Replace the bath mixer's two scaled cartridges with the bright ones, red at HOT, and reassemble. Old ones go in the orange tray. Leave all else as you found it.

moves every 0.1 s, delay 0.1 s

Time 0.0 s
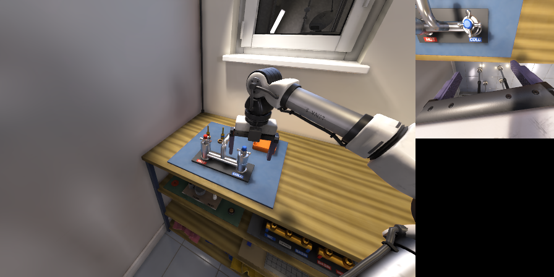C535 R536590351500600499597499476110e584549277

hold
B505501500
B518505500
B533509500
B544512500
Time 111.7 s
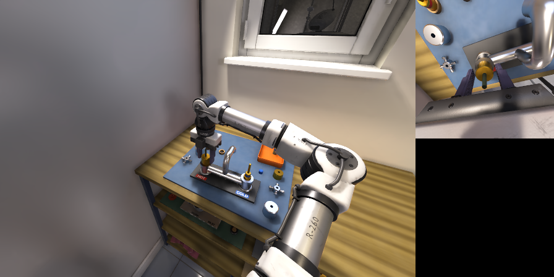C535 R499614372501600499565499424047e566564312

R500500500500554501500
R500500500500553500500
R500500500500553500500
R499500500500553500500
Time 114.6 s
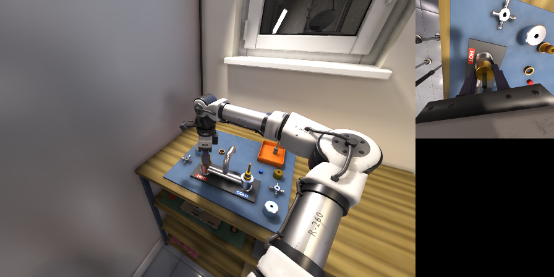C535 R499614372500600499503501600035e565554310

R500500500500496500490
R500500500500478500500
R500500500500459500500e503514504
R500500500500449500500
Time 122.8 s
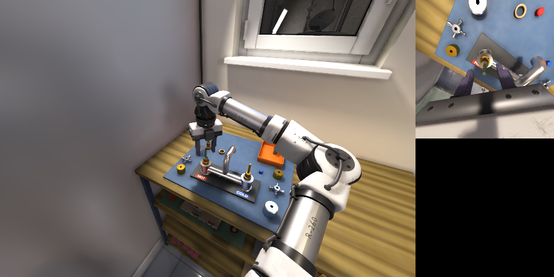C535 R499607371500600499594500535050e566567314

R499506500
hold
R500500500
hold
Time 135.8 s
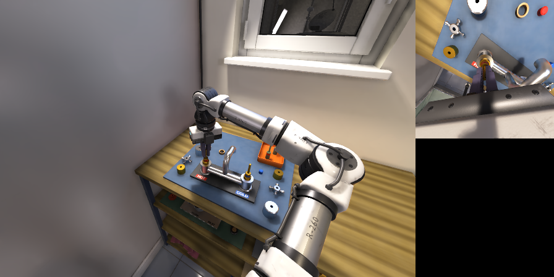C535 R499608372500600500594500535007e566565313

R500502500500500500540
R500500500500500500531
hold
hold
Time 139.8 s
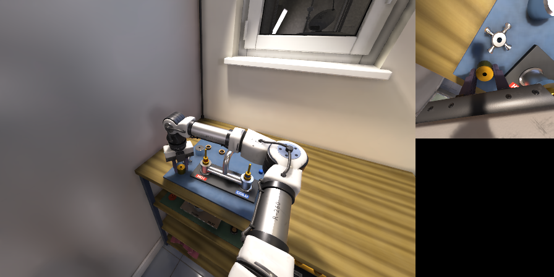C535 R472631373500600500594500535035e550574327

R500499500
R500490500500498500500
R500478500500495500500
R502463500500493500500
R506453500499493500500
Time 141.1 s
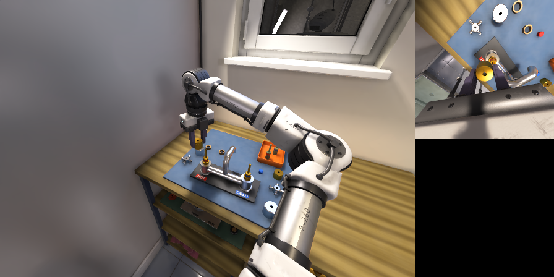C535 R497594372500600500579500561035e562560314

R509521500500493500500
R502523500500495500500
R500515500500497500500
R500505500
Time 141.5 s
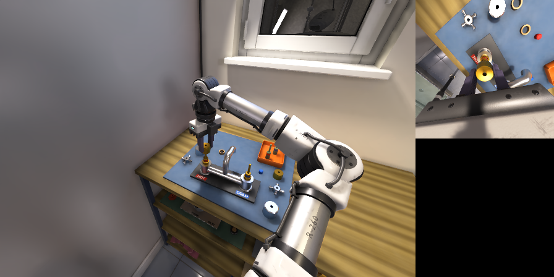C535 R499602372500600500574500567035e565565313

hold
hold
R499502500
R499504500
R499506500
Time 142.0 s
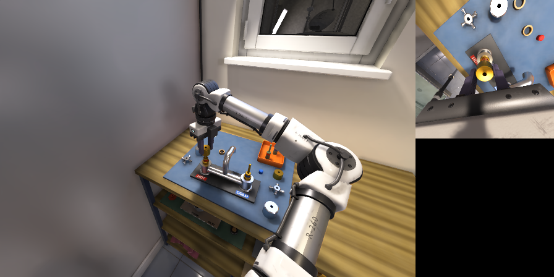C535 R499603372500600500574500567035e565565314

R500509500
R500513500
R500517500
R500518500
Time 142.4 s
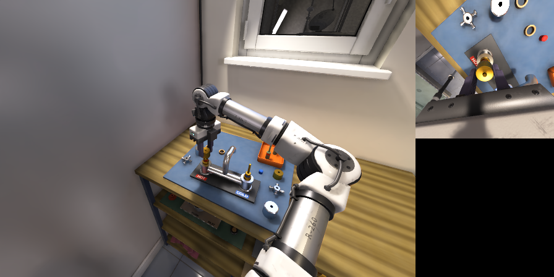C535 R499608372500600500574500567035e566568314

R500517500
R500512500
R500506500500504500500
R500502500500523500500
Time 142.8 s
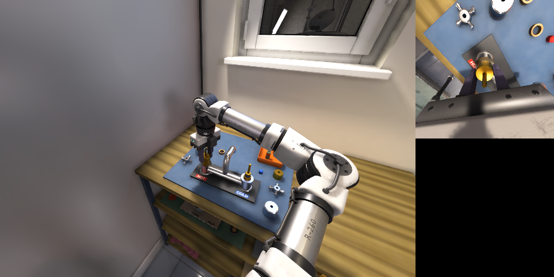C535 R499613372500600500574500567036e566570314

R499502500500544500500
R499502500499555500500
R499502500499558500500
R500502500499558500500
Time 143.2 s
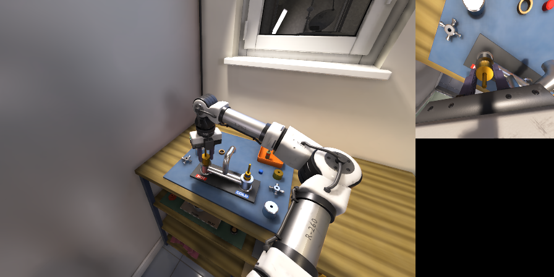C535 R499614372500600500600500500035e566567313

R500502500499558500500e499485496
R500502500499558500500
R500502500499558500500
R500502500499558500500
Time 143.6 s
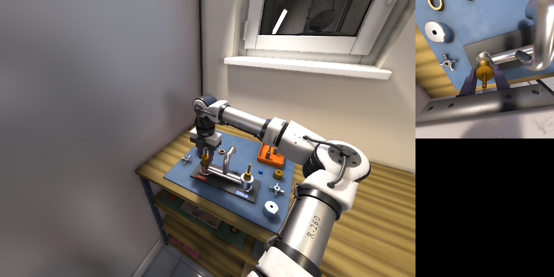C535 R499614372501600500568499426035e566560311

R500501500499558501500
R500501500499558501500
R500501500499559501500e499495499
R500501500500558500500e500501500
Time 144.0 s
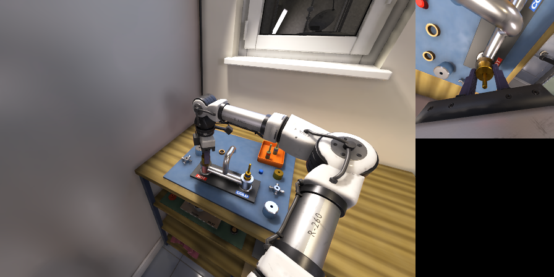C535 R499614372501600500490500401035e565556310

R500501500500557500500
R500501500500557501500e501503500
R500501499500558501500
R500501499500558501500e501499499
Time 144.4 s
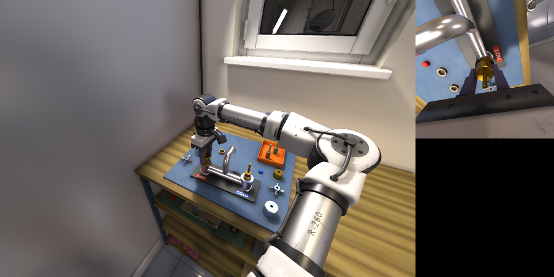C535 R499613372501600500426500433035e565555310

R500501499500557501500e502505501
R499501499500557501500
R499501499500557501500e501502500
R499501499500558501500e502505500
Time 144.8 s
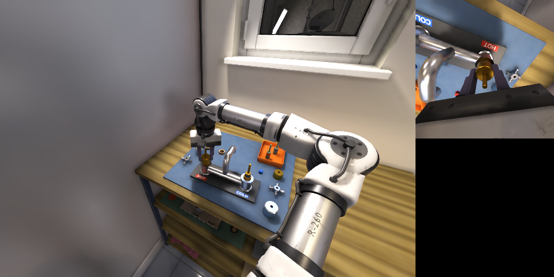C535 R499614372501600499402501520035e565555310

R499501499500558501500
R499501499500557501500e500498499
R499501499500557501500e502503500
R499501499500557501500
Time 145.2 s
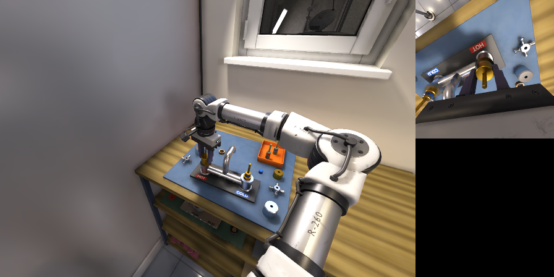C535 R499614372501600499450501586035e565555310

R499501499500557500500e501502500
R499501500500557500500e501504501
R499501500500554500500
R499501500500535500500
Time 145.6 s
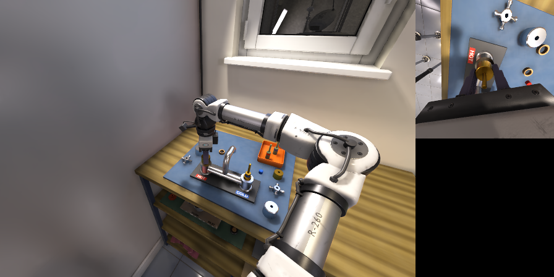C535 R499614372501600499520501598035e564554310

hold
hold
hold
R499501500500500500512
hold
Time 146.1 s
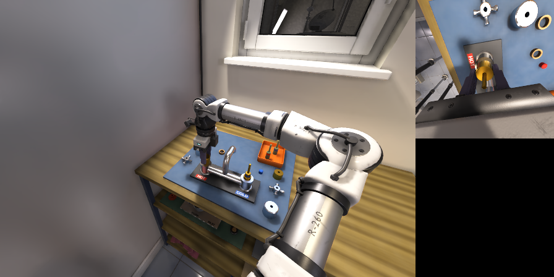C535 R499614372501600499540501592035e564553310

hold
hold
hold
hold
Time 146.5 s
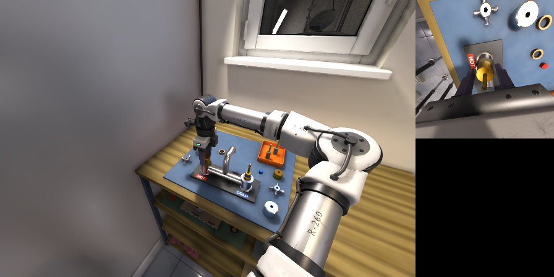C535 R499614371501600499540501592047e564554310

R500500500500488500500
R500500500500467500500
R500500500500451500500
R500500500500446501500
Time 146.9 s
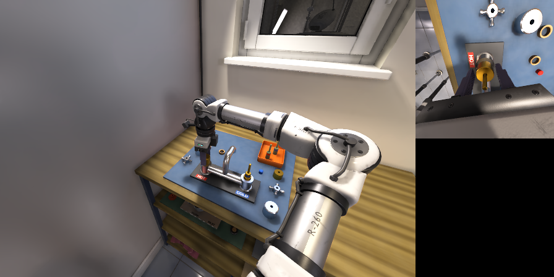C535 R499614371501600499510501599047e565556310

R500500500500446500500
R501500500501446500500e504517503
R500499500501445500500
R500500500500445500500
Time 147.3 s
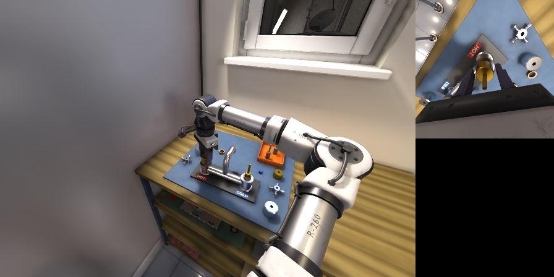C535 R499614371500600500429500570047e566563312

R500500500500446500500
R500500500500446500500
R501500500500446500500
R500500500500445500500
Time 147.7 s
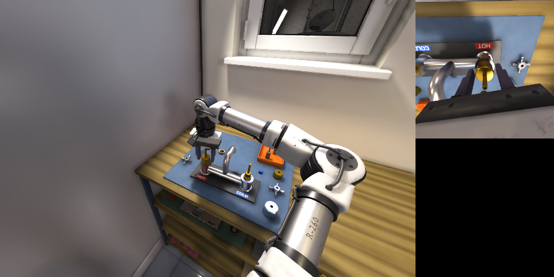C535 R499614372500600499400500499047e566567313

R500500500500445500500
R500500500500446500500
R500500500500446500500
R500501500500445500500e500496499
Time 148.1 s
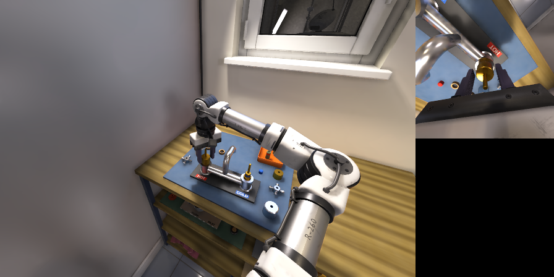C535 R499614372500600499424500435047e566570314

R500500500500445500500
R500499500500446500500
R500500500500446501500
R500501500500446501500e502499498
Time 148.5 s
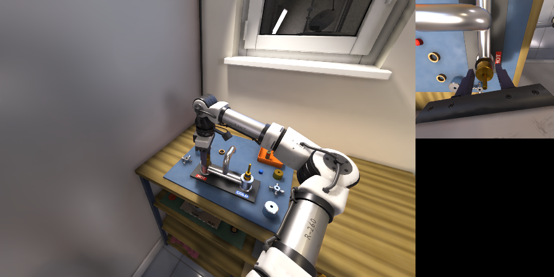C535 R499614371500600499503499400047e566571314

R500500500501446500500e500492498
R500499500501445500500
R500500500500445500500
R501500500500446500500e499500501
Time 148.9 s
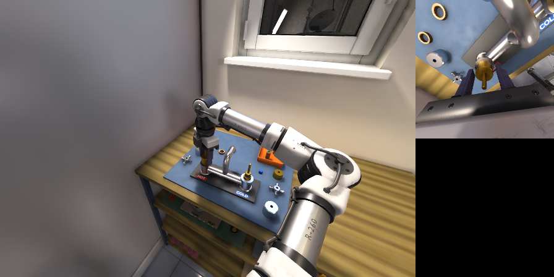C535 R499614372500600500574500433047e567570314

R500500500500446500500e500492498
R500500500500446500500
R500500500500445500500
R500500500500445500500
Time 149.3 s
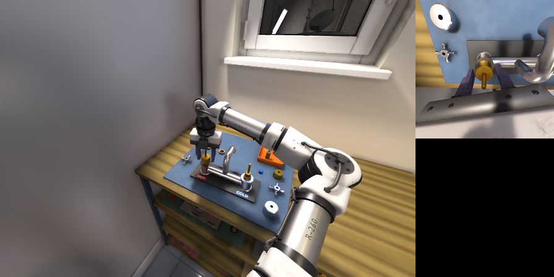C535 R499614372500600499600500495047e567570314

R500500500500457500500
R500500500500479500500
hold
hold
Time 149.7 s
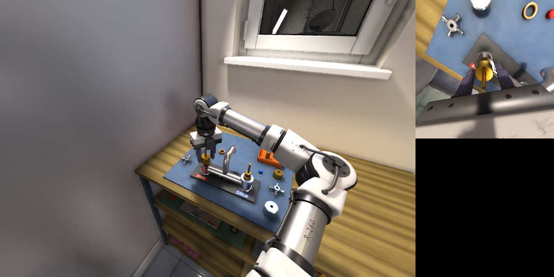C535 R499614371500600499591500542047e567572314

R500500500500500500500
hold
R500500500500500500460
R500500500500500500460
R500500500500500500460
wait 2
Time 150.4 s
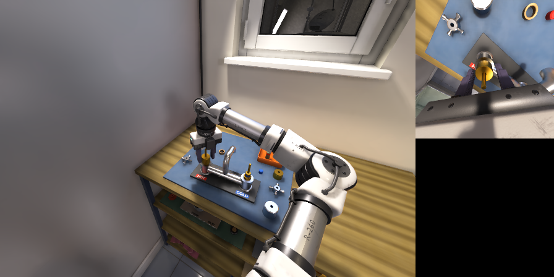C535 R499614371500600499590500543035e567572314

R500500500500500500465
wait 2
R500500500500512500500
R500500500500533500500
R500500500500549500500
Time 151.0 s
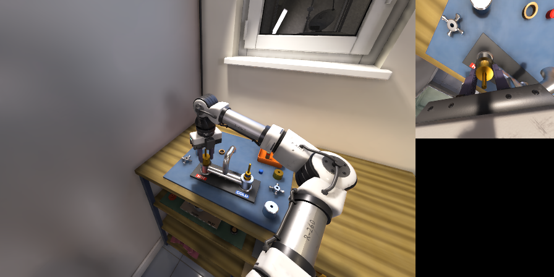C535 R499614371500600499595500531035e567571314

R500500500500554500500
R501500500500554500500
R501500500500554500500
R501500500499555500500
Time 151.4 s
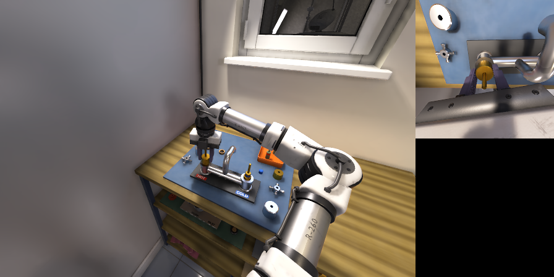C535 R499614371500600500585500447035e567567313

R501500500499555500500
R501500500499554500500
R501500500499554500500
R501500500499555500500
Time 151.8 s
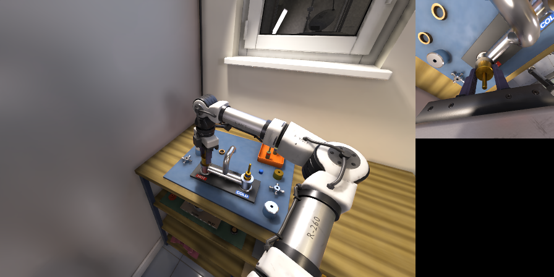C535 R499614372500600500532500405035e566562312

R501500500499555500500
R501500499499555500500
R501500499499555500500
R501500499499554500500e499494498
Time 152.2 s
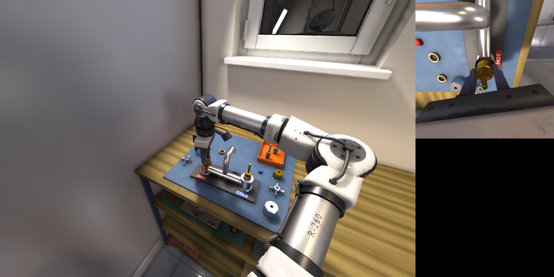C535 R499614372501600500445500416035e565556310

R501500499499554501500e501502500
R501500499499555501500
R501500499499555501500e501499499
R500500499500554501500e502504500
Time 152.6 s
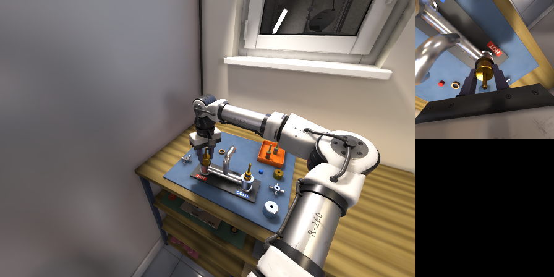C535 R499614372501600500402501480035e565555310

R500500499500554501500
R500500499500555501500e502505500
R500500499500555501500e503506500
R500500499500554501500
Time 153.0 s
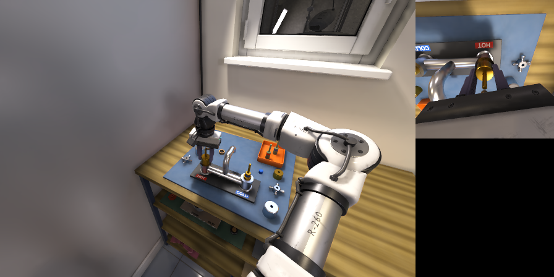C535 R499614372501600499412501548035e565556310

R500500499500554501500e502501499
R500500499500554501500e502504500
R499500499500555501500
R499500499500555501500
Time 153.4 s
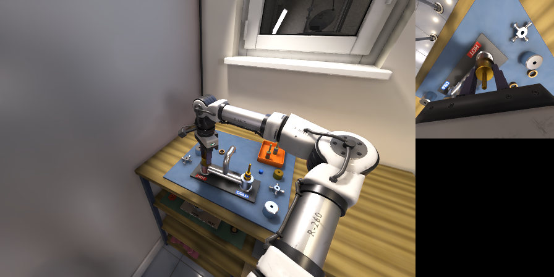C535 R499614372501600499482501598035e564555310

R499500499500554501500
R499500500500542500500e498490497
R499500500500522500500
hold
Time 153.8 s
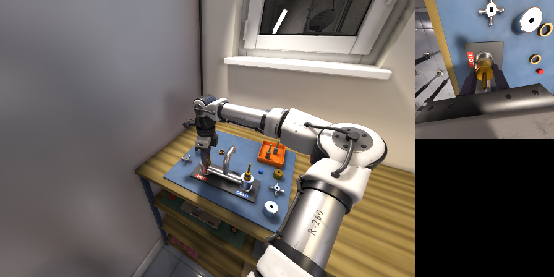C535 R499614371501600499539501592035e563550309

hold
R500500500501499500512
hold
hold
R499500500
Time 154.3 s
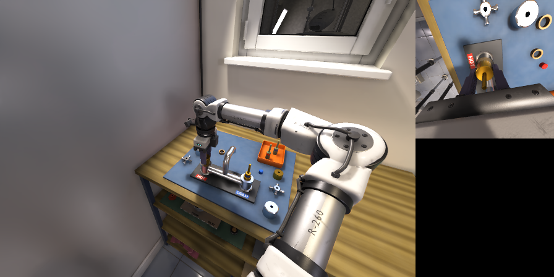C535 R499614371500600499540501592047e563550309

R500500500500500500500
hold
R500500500500496500500
R500500500500478500500
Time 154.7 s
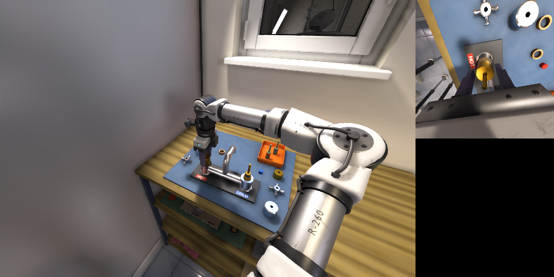C535 R499614371501600499534501594047e564551309

R500500500500459500500
R500500500500448500500
R500500500500446500500
R500500500500446500500
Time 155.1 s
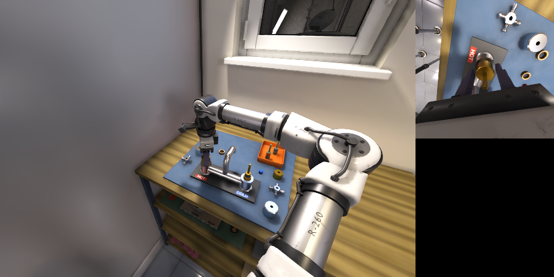C535 R499614371501600499471501596047e565556310

R500500500500446500500
R500500500500446500500e503517504
R500500500500446500500
R501501500500446500500
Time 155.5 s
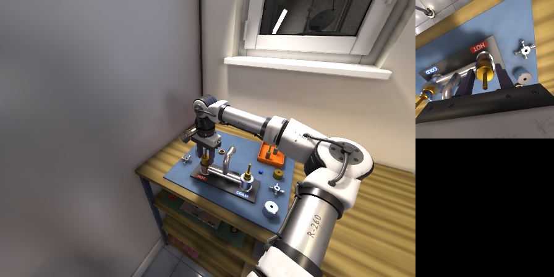C535 R499614371501600499408501538047e566562312

R500500500500446500500
R500500500500446500500
R500500500500446501500
R501500500500446501500
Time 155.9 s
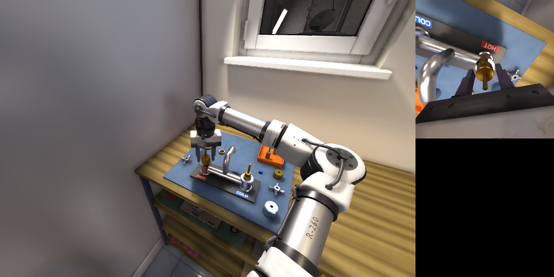C535 R499614371500600499408500461047e567566313

R501500500501446500500
R500501500501446500500
R500500500500446500500
R500500500500446500500e499501501
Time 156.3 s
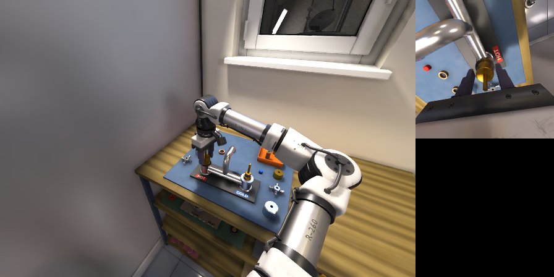C535 R500614371500600499463499407047e567570313

R499500500500446500500e500496499
R500500500500446500500
R500500500500447500500
R500501500500447500500
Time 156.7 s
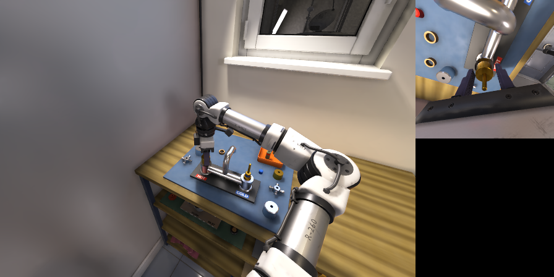C535 R500614371500600499539499408047e567570314

R500500500500446500500e500495499
R500500500500445500500e500491498
R500499500500446500500
R500501500500446500500
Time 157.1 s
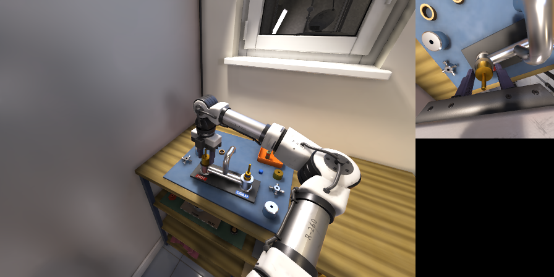C535 R499614371500600499593499463047e567570313

R500500500500446500500e500505501
R500500500500446500500e501495498
R500499500500450500500
R500500500500468500500
